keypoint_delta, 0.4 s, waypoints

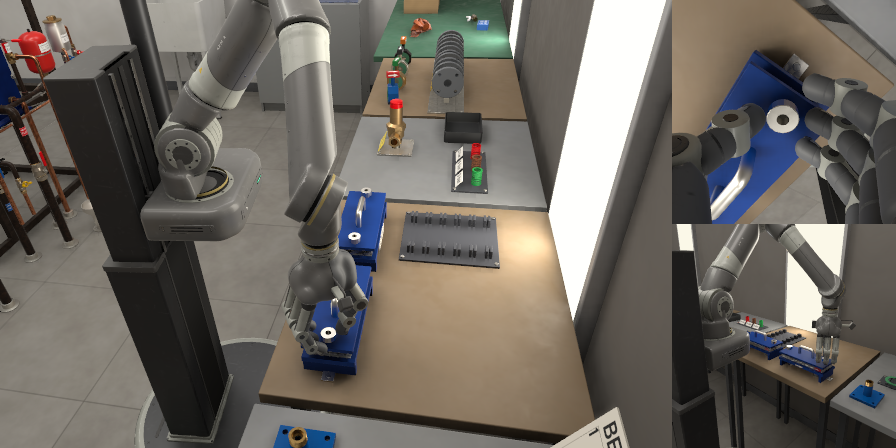R -53 698 663, 0 100 -1, -93 0 -36, 33, tips 0 -28 176, 30 23 177, 0 28 179, -30 22 177. Base. Camera 1647, -3 58 82, 100 5 0

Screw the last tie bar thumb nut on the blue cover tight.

R501495499466500536535499464t500499500i500502501m500499500r500504501 B500500500
